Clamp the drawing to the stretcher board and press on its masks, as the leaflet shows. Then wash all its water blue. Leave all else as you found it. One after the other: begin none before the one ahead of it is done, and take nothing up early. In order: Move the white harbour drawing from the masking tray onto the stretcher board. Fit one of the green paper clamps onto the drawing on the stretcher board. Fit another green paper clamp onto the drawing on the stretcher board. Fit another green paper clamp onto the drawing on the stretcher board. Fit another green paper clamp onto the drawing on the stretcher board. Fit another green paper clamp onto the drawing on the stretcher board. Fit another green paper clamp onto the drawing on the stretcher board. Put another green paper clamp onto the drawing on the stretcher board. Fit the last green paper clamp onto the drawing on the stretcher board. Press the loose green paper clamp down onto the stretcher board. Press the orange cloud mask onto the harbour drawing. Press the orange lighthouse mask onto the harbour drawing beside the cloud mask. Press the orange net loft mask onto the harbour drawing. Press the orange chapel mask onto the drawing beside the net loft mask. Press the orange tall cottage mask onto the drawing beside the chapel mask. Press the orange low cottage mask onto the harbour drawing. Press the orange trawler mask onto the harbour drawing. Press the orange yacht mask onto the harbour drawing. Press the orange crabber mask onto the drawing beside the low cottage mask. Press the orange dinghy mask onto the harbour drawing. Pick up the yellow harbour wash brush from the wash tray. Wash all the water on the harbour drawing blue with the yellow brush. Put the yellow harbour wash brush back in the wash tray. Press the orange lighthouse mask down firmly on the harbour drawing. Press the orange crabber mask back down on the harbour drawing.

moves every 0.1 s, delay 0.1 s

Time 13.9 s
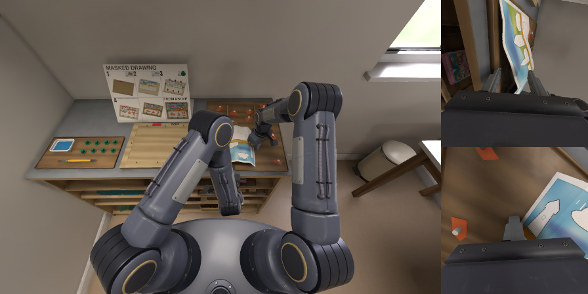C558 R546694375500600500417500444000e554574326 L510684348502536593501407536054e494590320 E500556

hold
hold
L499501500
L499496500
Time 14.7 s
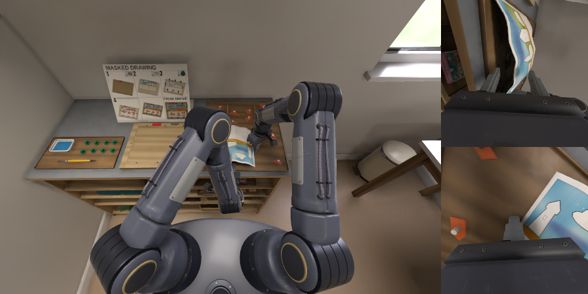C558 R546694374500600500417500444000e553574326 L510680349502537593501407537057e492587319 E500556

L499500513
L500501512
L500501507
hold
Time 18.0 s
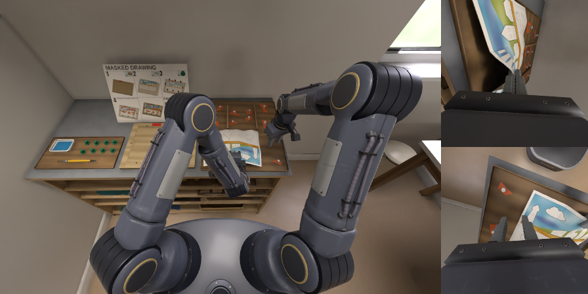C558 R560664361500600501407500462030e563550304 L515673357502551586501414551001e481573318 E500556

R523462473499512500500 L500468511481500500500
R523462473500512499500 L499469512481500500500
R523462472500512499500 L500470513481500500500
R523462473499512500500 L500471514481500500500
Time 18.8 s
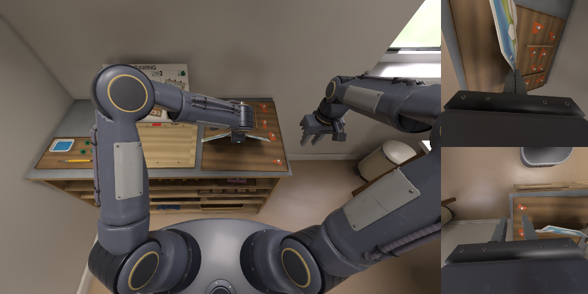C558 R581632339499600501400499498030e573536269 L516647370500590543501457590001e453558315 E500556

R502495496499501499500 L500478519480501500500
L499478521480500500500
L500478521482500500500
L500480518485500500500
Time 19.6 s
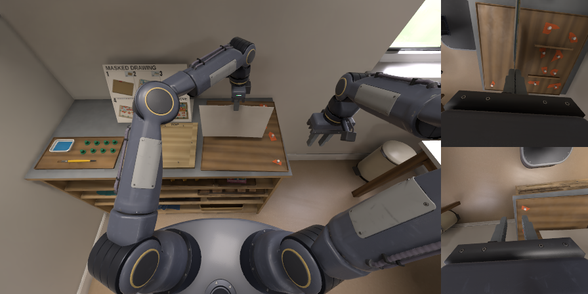C558 R582630337500600500400500500030e574536267 L516633383500600500501500600001e463575325 E500556

hold
hold
hold
B503503499
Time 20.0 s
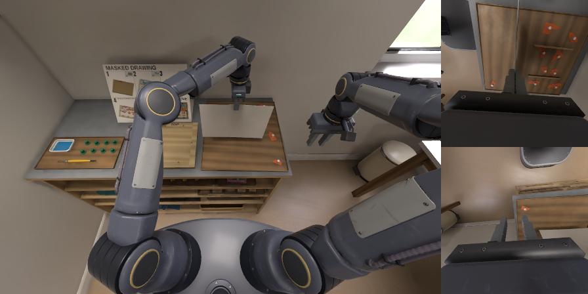C558 R582630337500600500400500500030e574536268 L516633383500600500502500600001e463575325 E500556

B511511497
B522521495
R496499502500500500500 B532530493
B538536491
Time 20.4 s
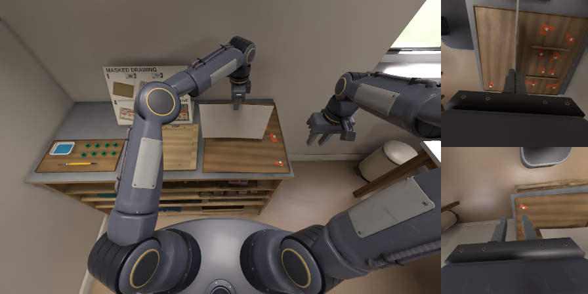C558 R582630338500600500400500500030e572536269 L516632384500600500502500600001e462576327 E500556

B540537490
B536534491
B530528493
B520519495
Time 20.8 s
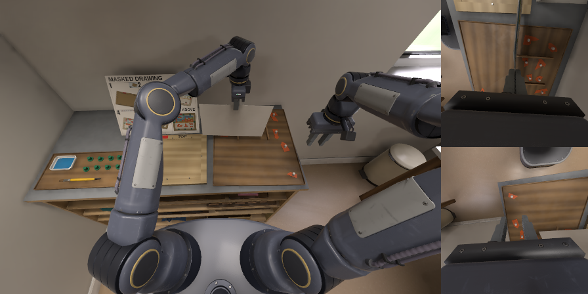C558 R582630337500600500400500500030e573536268 L516633383500600500501500600001e462575326 E500556

hold
hold
hold
hold
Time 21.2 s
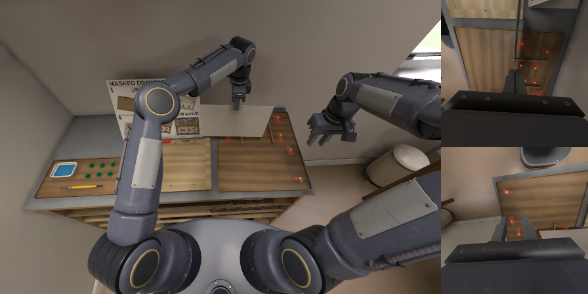C558 R582630337500600500400500500030e574535267 L516633383500600500501500600001e463575325 E500556

hold
hold
L499499498
hold
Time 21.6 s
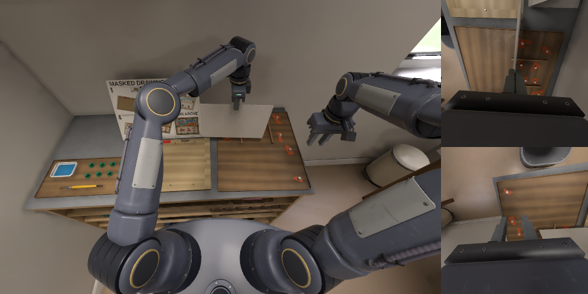C558 R582630337500600500400500500030e574536267 L516633383500600500501500600001e463575325 E500556

hold
L498499498500498500500
L491499494500490500500
L483499489500480500500
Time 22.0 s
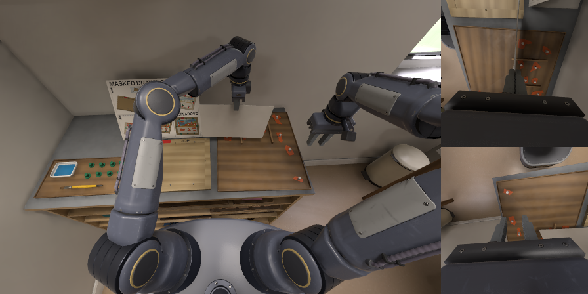C558 R582630337500600500400500500030e574536267 L516633383500600500499500600001e461574325 E500556

L476499486500471500500
L473499484500466500500
L471499482500464500500
L471499482500465500500
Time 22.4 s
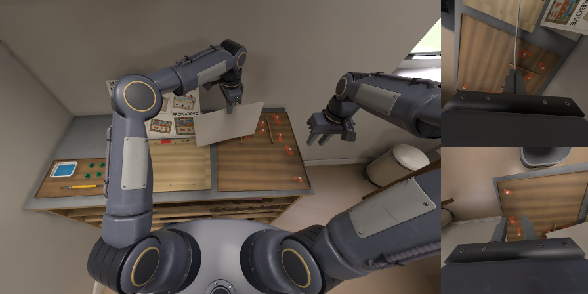C558 R582630337500600500400500500030e574536267 L508633378500600500463500593001e453568322 E500556

L472499483500465500500
L472499483500465500500
L472500482500464500500e479485484
L472499482499464500500e481486483
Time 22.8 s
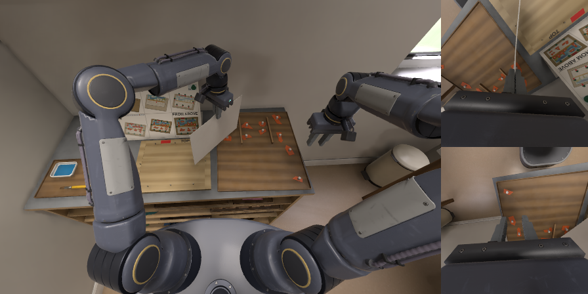C558 R582630337500600500400500500030e574536268 L494633370500600501417500556001e441557313 E500556

L472499483499465500500
L473499483500465500500
L473500483500466500500
L472499483500465500500
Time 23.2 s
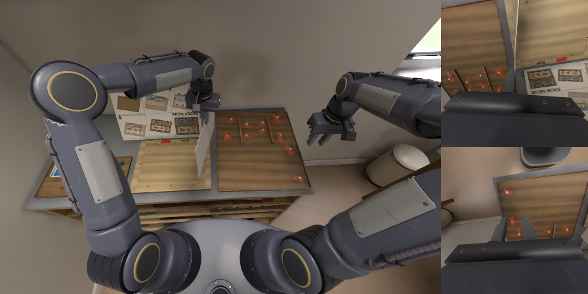C558 R582630337500600500400500500030e574536268 L484633364500600500401500514001e436552306 E500556

L472499482500464500500
L473499483500465500500
L473500483498466501500
L472500482496465502500
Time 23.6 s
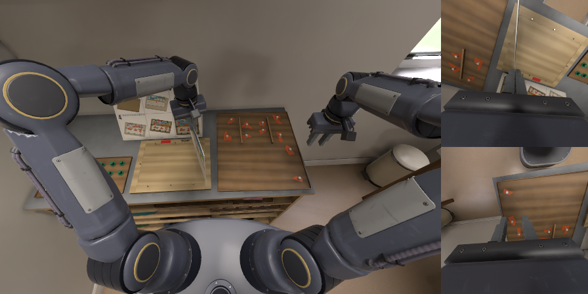C558 R582630337500600500400500500030e574536268 L471633356500600500410500456001e431545295 E500556

L472500481494465503500
L473499480493465504500
L473499481492466504500
L473500481492466504500
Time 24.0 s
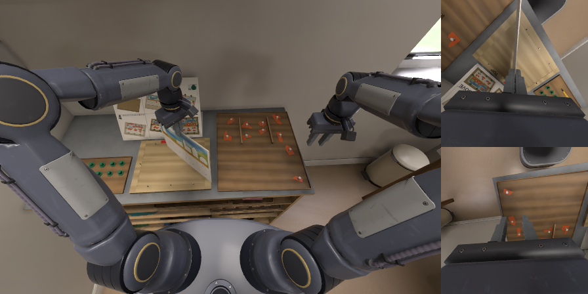C558 R582630337500600500400500500030e574536268 L460633349497599490443491418001e429542290 E500556

L473500481492466504500
L475500481492467504500e492499495
L478504484493471504500
L483509488495477503500
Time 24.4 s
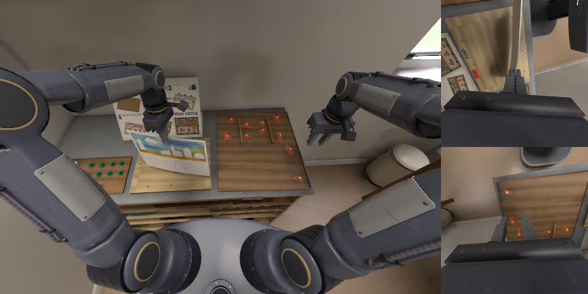C558 R582630337500600500400500500030e574536268 L450634342499598479485479403001e427542287 E500556

L491516493496487502500
L496520499497496500500
L498517509494500500500
L498511518489500499500
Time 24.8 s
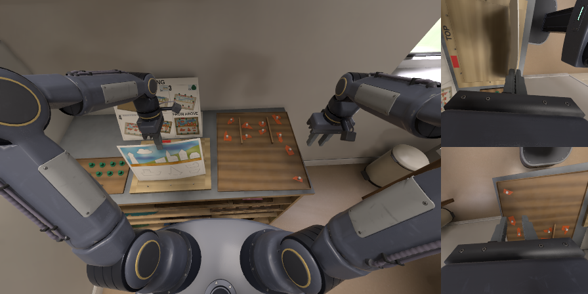C558 R582630337500600500400500500030e574536268 L445641340502596472506472404001e427545293 E500556

L499508523486500499500
L499510524485501499500
L498511523485501499500
L498513524485500499500
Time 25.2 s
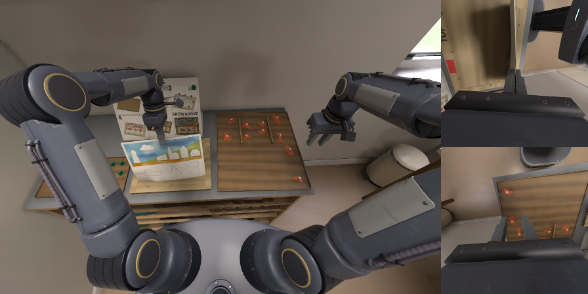C558 R582630337500600500400500500030e574536268 L445645348503589455506455411001e430554307 E500556

L498515524486500499500
L498518525488500499500
L498521523493500499500
L499524522
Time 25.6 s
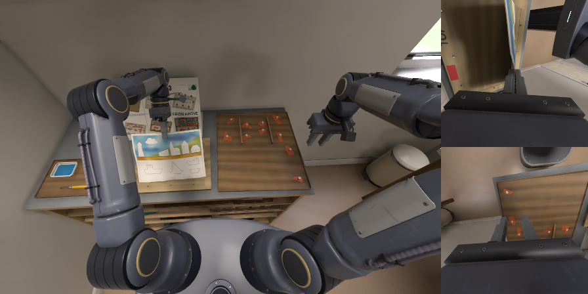C558 R582630337500600500400500500030e574536267 L444651359504578437505437422001e434574324 E500556

L499526519
L499529516
L499529510
L499528506
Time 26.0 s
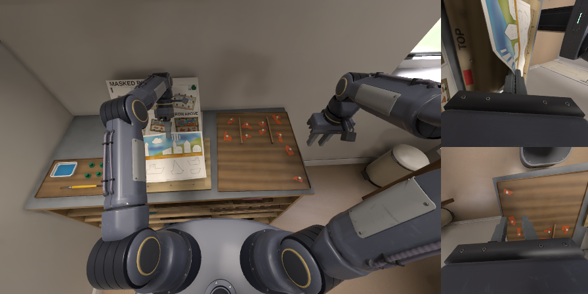C558 R582630337500600500400500500030e574536267 L443662368504576435505435424001e437591332 E500556

L499524502
L499521500
L500518499
L500516498
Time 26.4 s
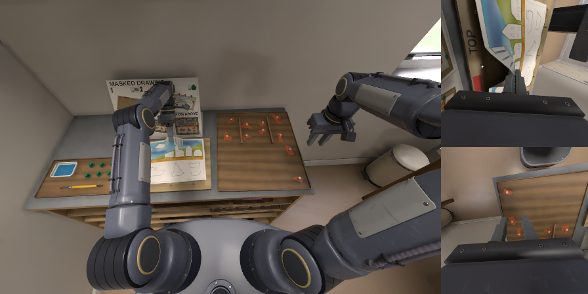C558 R582630337500600500400500500030e574536267 L443673370504576436505435424001e439600334 E500556

L500513498
L500510498
hold
L500501499
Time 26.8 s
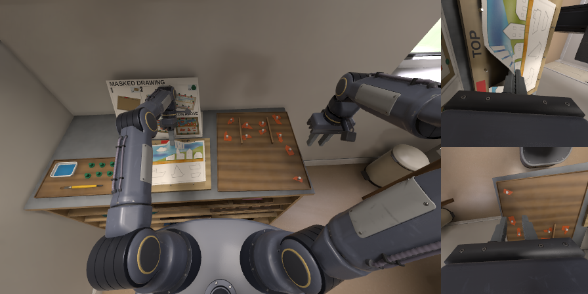C558 R582630337500600500400500500030e574536267 L443680370504576436505436424001e439604335 E500556

hold
hold
L500500498
L500501497500501500500
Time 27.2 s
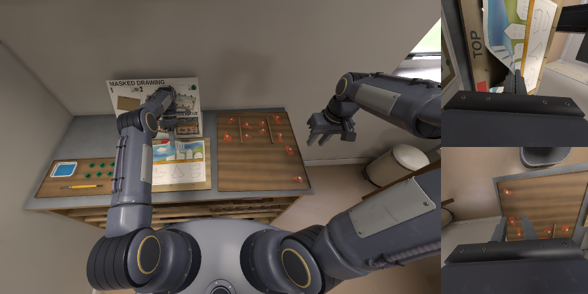C558 R582630337500600500400500500030e574536267 L443680370504577436505436424001e439604335 E500556

L501501496
L501500496500502500513
L500500497
hold
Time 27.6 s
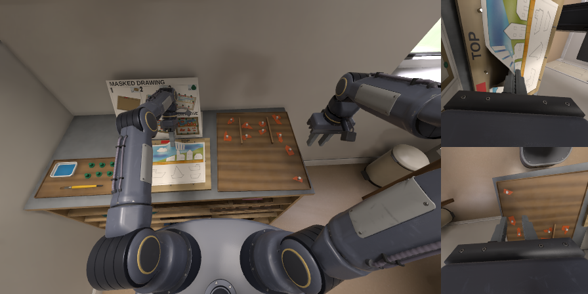C558 R582630337500600500400500500030e574536267 L443681369503577436503436424001e439603335 E500556

hold
hold
hold
hold
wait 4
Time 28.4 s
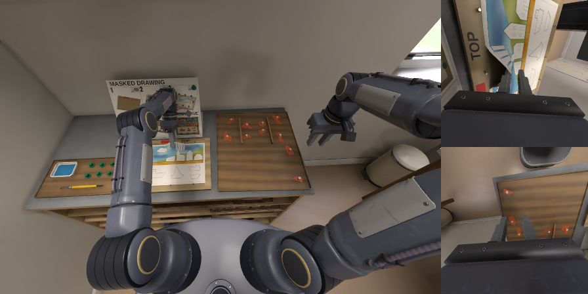C558 R582630337500600500400500500030e574536267 L443681369503576436503436424014e439603335 E500556

L500498498
hold
L500499499
hold
L500500500
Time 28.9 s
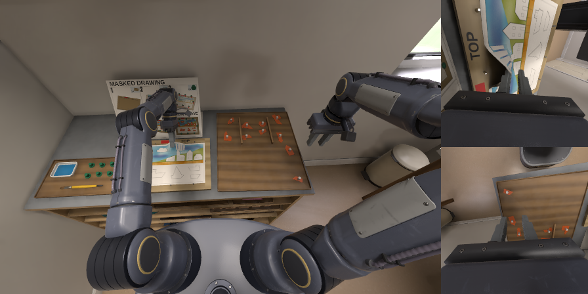C558 R582630337500600500400500500030e574536267 L443681369503576436503436424014e439603335 E500556

L500502504501500500500
L499505509502500500500
L499508514507500500500
L499507517513500500500
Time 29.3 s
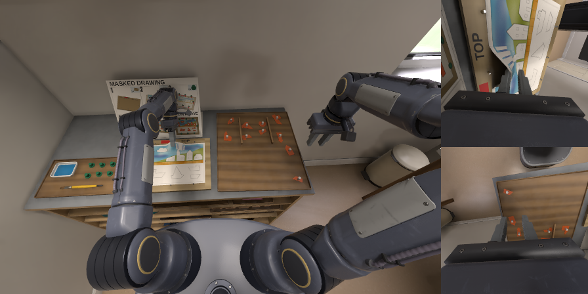C558 R582630337500600500400500500030e574536268 L443682371503577437503437423014e440606336 E500556

L499502518519500501500
L499496519523500501500
L499484516522500501500e488452485
L499472510520500501500
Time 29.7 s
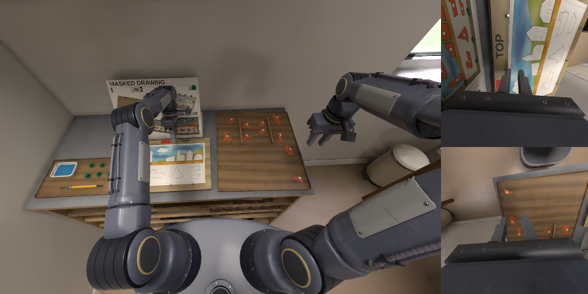C558 R582630337500600500400500500030e574536267 L443683380502592462503462408014e436590332 E500556

L499462505518500501500
L499458499515501500516
L496462492511506499500
L493468486508512499500
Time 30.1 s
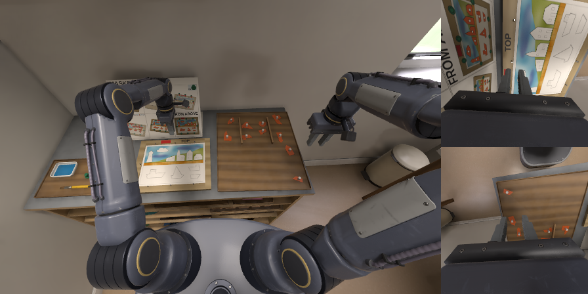C558 R582630337500600500400500500030e574536268 L442667382501599485502485401014e432569321 E500556

L489474481505519499500
L487478476502524499500
L486481474501526499500
L485481473501527499500
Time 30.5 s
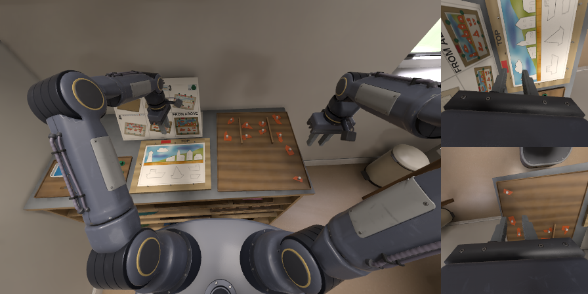C558 R582630337500600500400500500030e574536268 L438657375499600492477492403030e428560312 E500556

L485481473501527499500
L485480473501527499500
L486481474500526499500
L486481473500526499500e485488471
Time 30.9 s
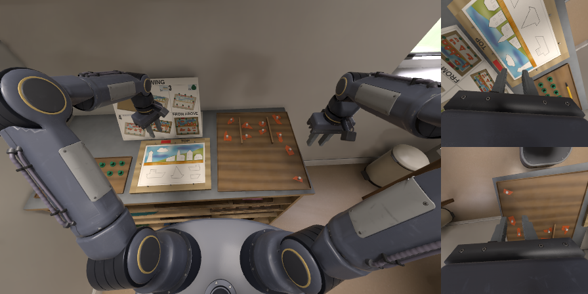C558 R582630337500600500400500500030e574536268 L431648362498600495437495423030e421549297 E500556

L486481473501526498500
L486480473501527498500
L486481474501527499500
L486481474501526499500
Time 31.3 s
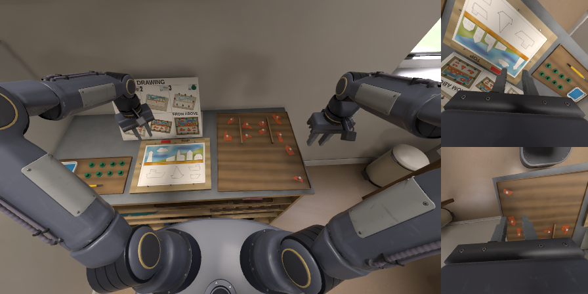C558 R582630337500600500400500500030e574536268 L426640351499600497412497453030e416544282 E500556

L487481474501526499500
L487481474501526499500
L489484477501522499500
L491488482501517499500
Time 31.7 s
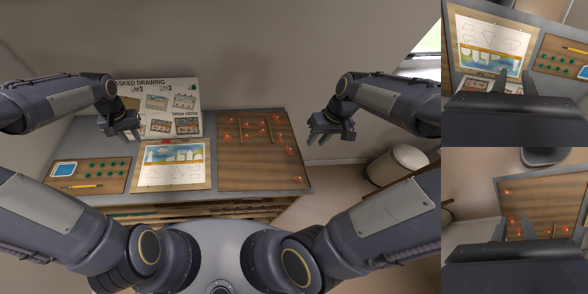C558 R582630337500600500400500500030e574536268 L420633342499600500401499485030e416540272 E500556

L495493490500509499500
hold
hold
hold
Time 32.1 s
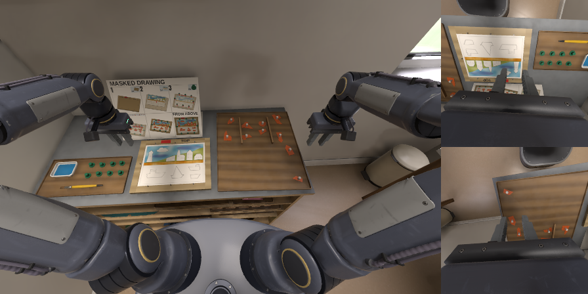C558 R582630337500600500400500500030e574536268 L418630338501600500400501500030e416539266 E500556

B500501500
B500508502
B499522505
L497501499500501500500 B499537509
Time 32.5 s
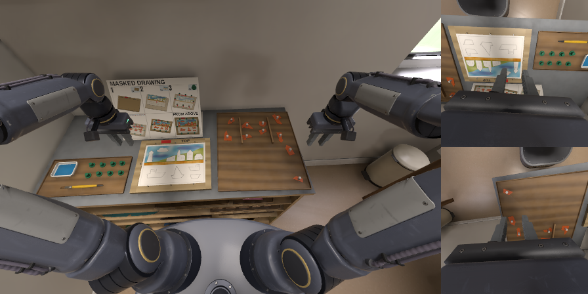C558 R582630337500600500400500500030e573536268 L418630338500600500400500500030e415539266 E500556

B499549512
B498556513
B498559514
B498557514
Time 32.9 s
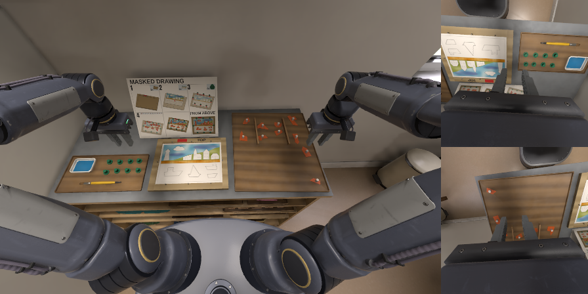C558 R582630337500600500400500500030e574536268 L418630337500600500400500501030e416539266 E500556

B498551512
B499539509
B499526506
hold
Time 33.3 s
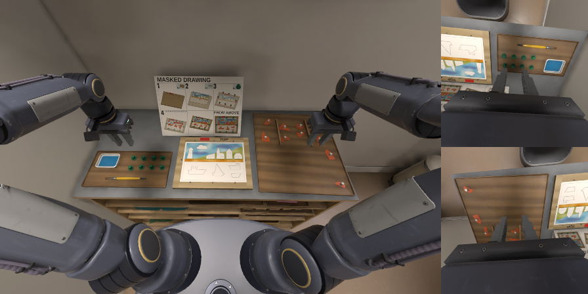C558 R583630337500600500400500500030e574536268 L419630338501600500400501501030e417539266 E500556

hold
L503498499
hold
hold
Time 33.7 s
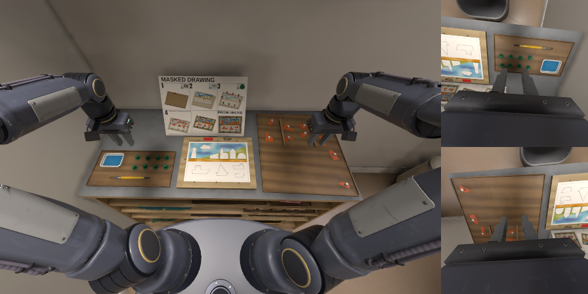C558 R582630337500600500400500500030e573536268 L418630338500600500400500501030e416539266 E500556

hold
hold
L502500499500500500540
L512507502500500500540
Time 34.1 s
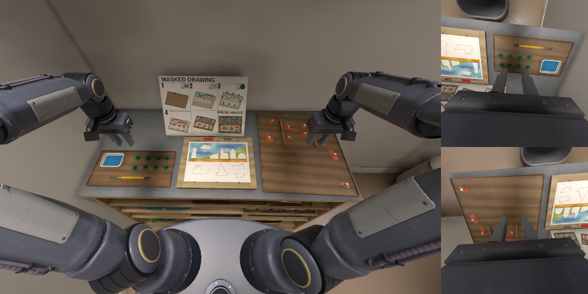C558 R582630337500600500400500500030e574536268 L418630338500600500400500501030e416539266 E500556

L524514505500500500540
L536521507500500500540
L542525508500500500540
L545527509500500500540
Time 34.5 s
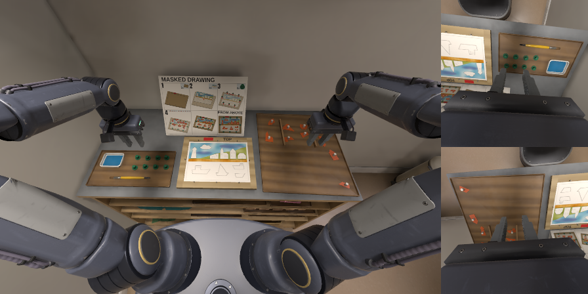C558 R582630337500600500400500500030e574536268 L427636340500600500400500501041e416540272 E500556

L546528509501501500535
L545526509
L546527508
L545527509
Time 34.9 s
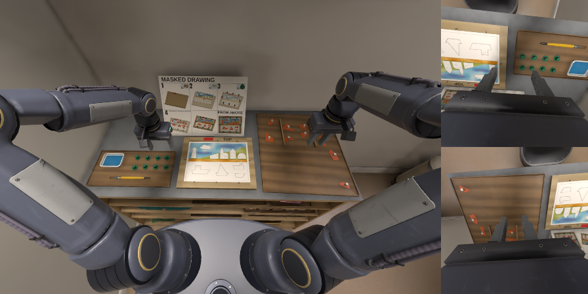C558 R582630337500600500400500500030e574536268 L447648344500600500400500502076e419544286 E500556

L545527509
L545527509
L545526509
L545527509
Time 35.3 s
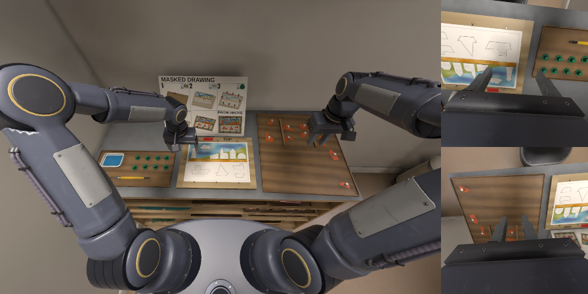C558 R582630337500600500400500500030e574536268 L468661348500600500400500502090e431552305 E500556

L546527509e531523533
L545527510
L543527509
L535529507500501500500
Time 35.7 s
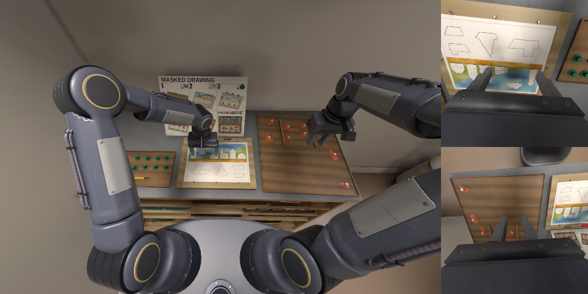C558 R582630337500600500400500500030e574536268 L488674353500600500400500502090e445562318 E500556

L525530504
L513529502
L504525501
L500517500
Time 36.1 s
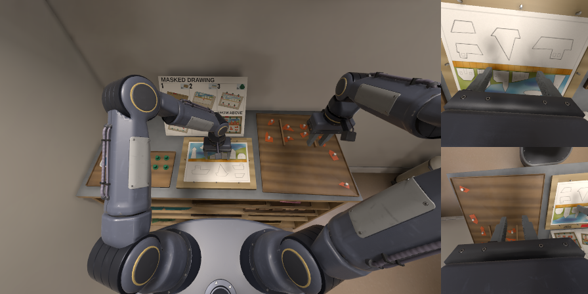C558 R582630337500600500400500500030e574536268 L497685355499600499400499503090e453570323 E500556

L499509499
L499505499
L499504499
L499503499
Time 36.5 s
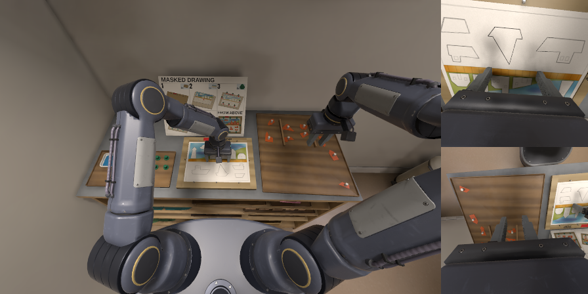C558 R582630337500600500400500500030e574536268 L497690355500600500400500503090e455573325 E500556

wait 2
L498502500
hold
L497502501
hold
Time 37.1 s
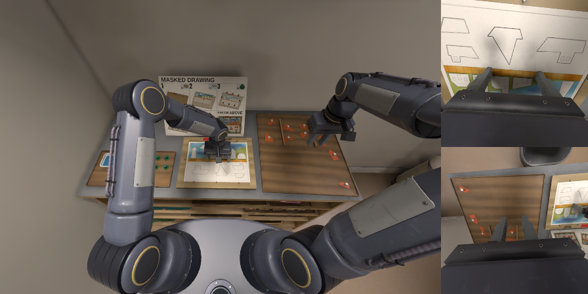C558 R582630337500600500400500500030e574536268 L497691355500600500400500503090e454573326 E500556

L497502500
hold
hold
L498491499
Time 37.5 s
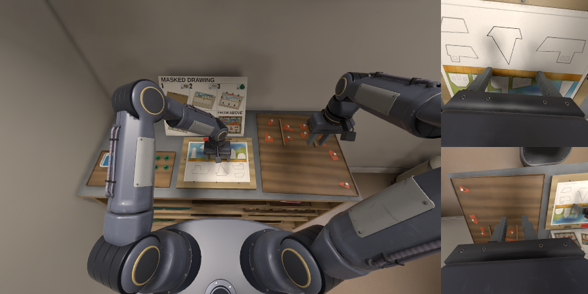C558 R582630337500600500400500500030e574536268 L497691355500600500400500503090e454573326 E500556

L497480499
L497470499
L492470498500500500460
L479478496500500500460e478486490
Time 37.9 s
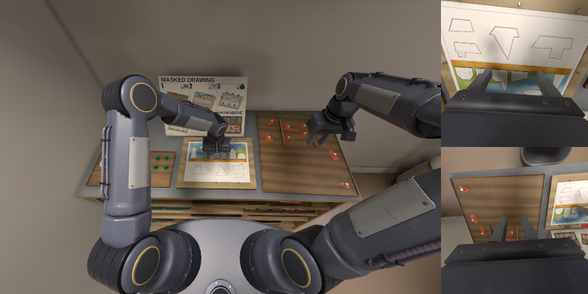C558 R582630337500600500400500500030e574536268 L496682355500600500400500503090e452568323 E500556

L464489495500500500460
L454498494
L450503493
L448506493500500500460
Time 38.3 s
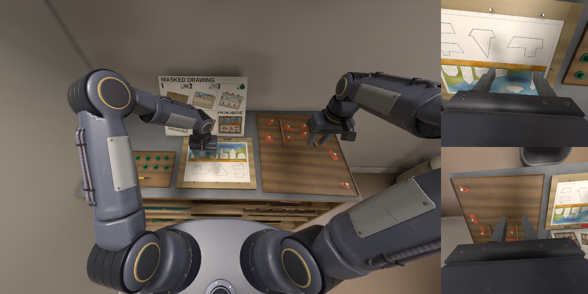C558 R582630337500600500400500500030e574536268 L480678353500600500400500503069e441563318 E500556

L449506493500500500460
L449505492
L449505492
L448506493e468502487
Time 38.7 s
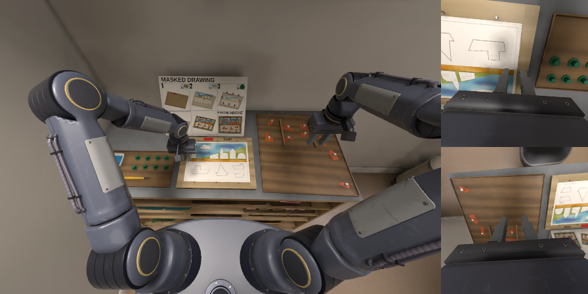C558 R582630337500600500400500500030e574536268 L458681351500600500400500502022e428561313 E500556

L449506493
L457505493
L467503495
L482502497
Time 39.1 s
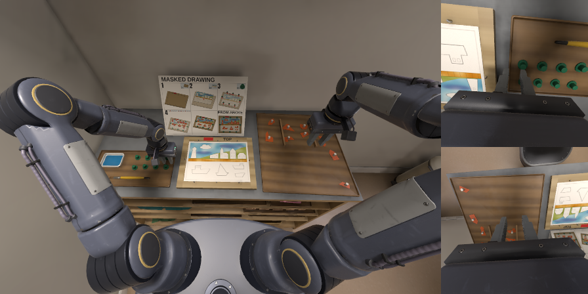C558 R582630337500600500400500500030e574536268 L437683348500600500400500503022e415561307 E500556

L494500499
hold
hold
L500511499
